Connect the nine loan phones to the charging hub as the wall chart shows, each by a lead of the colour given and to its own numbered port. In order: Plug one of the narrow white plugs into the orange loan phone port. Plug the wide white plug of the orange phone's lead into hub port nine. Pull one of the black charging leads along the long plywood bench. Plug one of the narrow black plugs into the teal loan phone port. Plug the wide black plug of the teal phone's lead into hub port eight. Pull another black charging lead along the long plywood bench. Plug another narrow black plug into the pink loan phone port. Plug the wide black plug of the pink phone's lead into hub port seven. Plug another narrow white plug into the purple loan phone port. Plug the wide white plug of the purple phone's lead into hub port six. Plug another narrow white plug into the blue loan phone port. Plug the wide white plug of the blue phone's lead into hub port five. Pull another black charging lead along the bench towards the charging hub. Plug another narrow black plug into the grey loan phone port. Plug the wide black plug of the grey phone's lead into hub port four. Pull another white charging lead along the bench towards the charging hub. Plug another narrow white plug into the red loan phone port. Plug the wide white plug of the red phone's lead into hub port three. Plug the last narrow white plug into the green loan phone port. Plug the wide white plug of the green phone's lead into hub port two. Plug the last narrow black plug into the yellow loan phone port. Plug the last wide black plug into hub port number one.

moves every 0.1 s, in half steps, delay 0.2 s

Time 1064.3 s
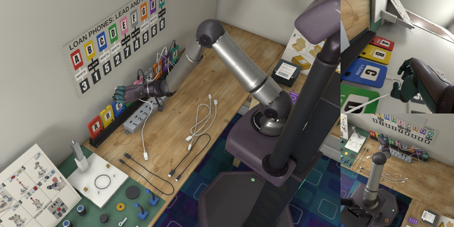C550 R446750487419527551443481420013t517527607i517567608m507544574r491540566l479539560e540659471

R555528435439484447500
R547534438438488441500
R541540439441496438500
R538542442443502436500
R536548444445510435500
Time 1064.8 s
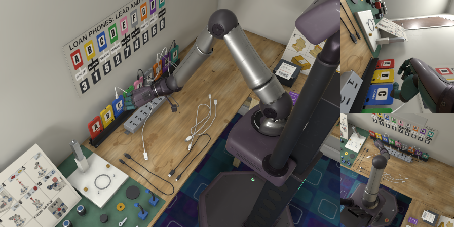C550 R459756472429566525443468424014t517526607i517568608m507544574r491540566l479539560e550650472

R532548445444516433500
R528550446447522435500
R527550448447526435500
R525552450447530437500
R525554450448532439500
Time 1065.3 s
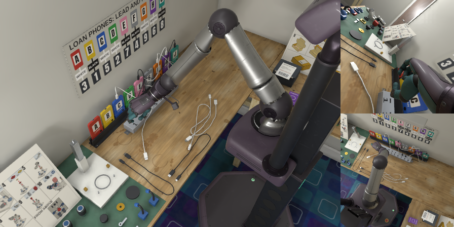C550 R467766459467594496425471441014t517526607i517568608m507544574r491540566l479539560e549651472

R523556451446536441500
R523560451447536445500
R521562451455532456500
R520560453467522468500
R514544467480514481500
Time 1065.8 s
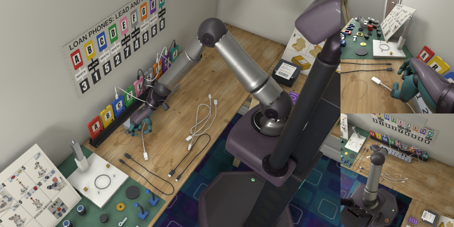C550 R472778448503593463406490468014t517526607i517568608m507544574r491540566l479539560e540658469

hold
hold
hold
hold
R507516482500502500500
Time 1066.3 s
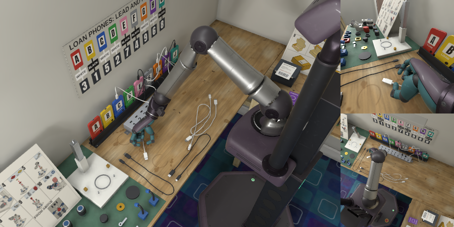C550 R475786441511585448402500479014t517526607i517568608m507544574r491540566l479539560e535665469

R510532468500504500500
R511540463
R509538472
R507534484e490528514
R505530493
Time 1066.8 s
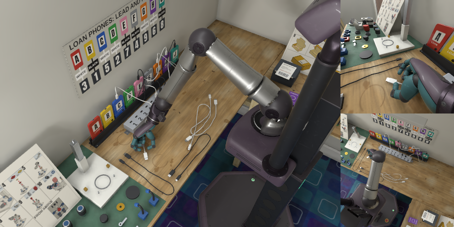C550 R476791436511585448402500480014t517526607i517568608m507544574r491540566l479539560e533668470

R504524499
R502518500
R502510500
hold
hold
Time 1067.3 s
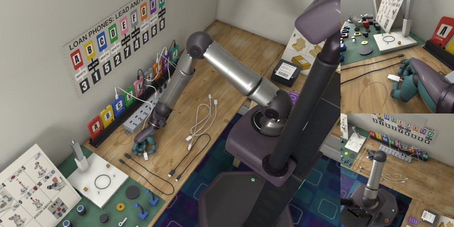C550 R476796435511585448402500481014t517526607i517567608m507544574r491540566l479539560e532673472

Rt500505500i501495500
hold
Ri501495500
Ri500495500
Rt499502500i500495500
Rt499502500i500495500
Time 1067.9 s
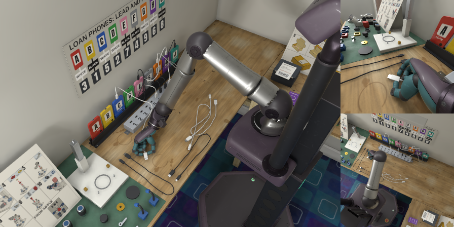C550 R476797435510585448402500481008t518530606i518563608m507544574r491540566l479539560e531673472

Rt499499500i500499500
Rt500503498i501496498m500500499r499500499l500500499
Rt500507497i501493497m500500497r500500497l501500497
Rt500509496i501492496r500500497
Rt500508497m500500497r500500497l501501497
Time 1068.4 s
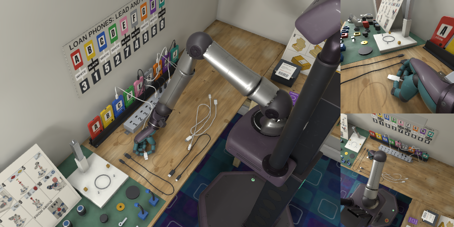C550 R476797435510585448402500481005t518531606i518559608m507544574r490540566l479539560e531673472

R504496499m500500497r500500497l501501497
R504490499m500500497r500500497
R504482499m500500497r500500497l500500498
R502470500t500505497i501494497m500500497r500500497l500500498
R502462502t500502498i501496498m500500497r500501498l500500498
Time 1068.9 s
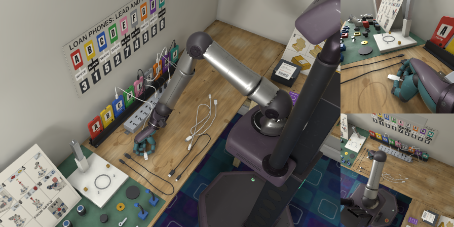C550 R476796435510585448402500481004t518532606i518559608m507544569r490540561l479540555e532673472

R502458502m500500497l500501499
R502466500m500501498r499502499
hold
hold
hold
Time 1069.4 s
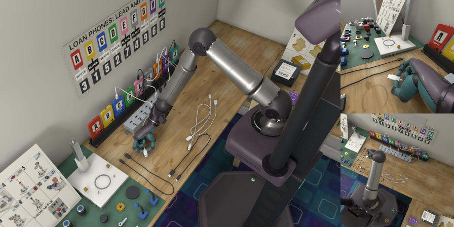C550 R476790435510585448402500481004t518533606i518560608m507544565r490541558l479540553e534667470

hold
R505476515512490508500
R506454529525480515500
R509442549540468527500
R514448562547460532500
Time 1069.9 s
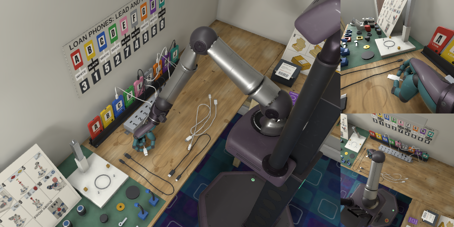C550 R476787436510586451402499478004t518533606i518560608m507545564r490542557l479541553e534666470

R514456575552456537500
R515464581553454541500
R515468587553456543500
R518472592553456545500
R518476596554458547500e551480543
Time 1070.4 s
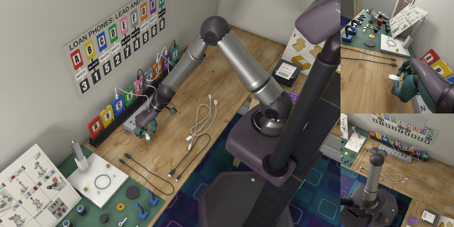C550 R478778451497599484414489450004t518533606i518560608m507545564r490542557l479541553e543655468

R519478600556460546500e552486549
R518482603558464546500e548492548
R516484605560470546500e540496541
R516490607564476545500e531500535
R515494611568484544500e517506525
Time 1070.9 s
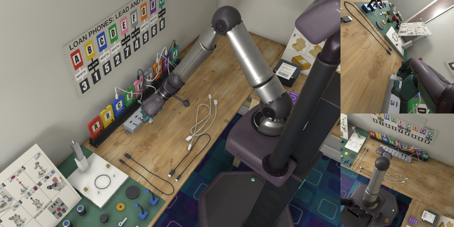C550 R480774472465592516436489424004t518533606i518560608m507545564r490542557l479541553e553650476

R513502612573490541500
R509508610574492537500
R504518603568492528500t500502499i501494497m500500501
R499526592556494518500t500503499
R493532571538496509500t500504498i501493496m500500499r500501499l500501499
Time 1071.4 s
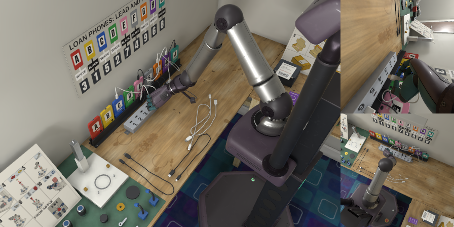C550 R481773495439563549445511417004t518533606i518560608m507545564r490542557l479541553e555652481

R491534547t500503499i501494497
R493524526511498502500t500502499i501495498
Rt499502499m500500501
R499502504r500500501l501499501
hold
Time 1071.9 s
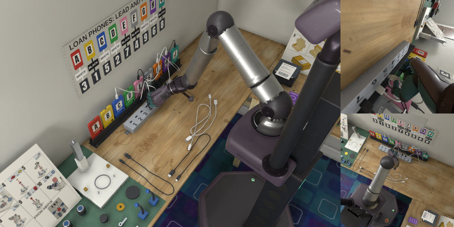C550 R479778508435547559446525420004t518532607i518559608m507545564r490543557l478542552e549660484

hold
hold
R504504499496500499500
R504508499494502499500
R504510501
R502508502496500501500
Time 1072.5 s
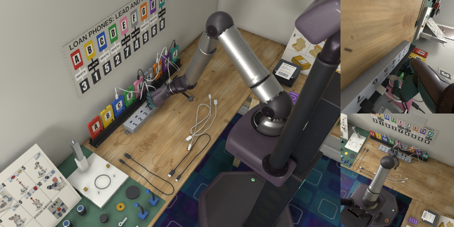C550 R479779508435548559446525420004t518533607i518559608m507545565r490542558l479541553e549661484

R502504500
R502502500496500503500
R502500500493500505500
R502500500489500508500
R504500501486500511500
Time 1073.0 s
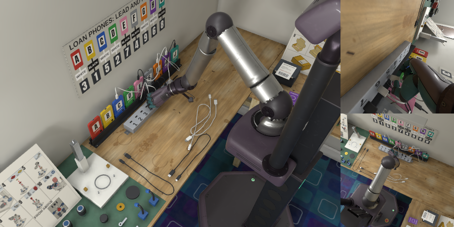C550 R479780508435549558445522419004t518533607i518559608m507545565r490542558l479541553e549662486

R505500503482500514500
R505500505480500514500t500503498
R507500505480500514500
R507502505484500511500
R507502505486500511500t501504498
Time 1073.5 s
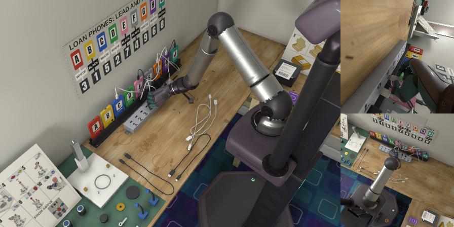C550 R479781508431550552444509418004t517533606i518559608m507545565r490542558l479541553e551665490

R505504505489500508500i501493497
R505504505491500506500t501505498m500500499r500500499l500501499
Rt501506497i501492496
R502502502498500502500t501507497i502491496m500500498r500501498
Rt501508496i502490495l500500499
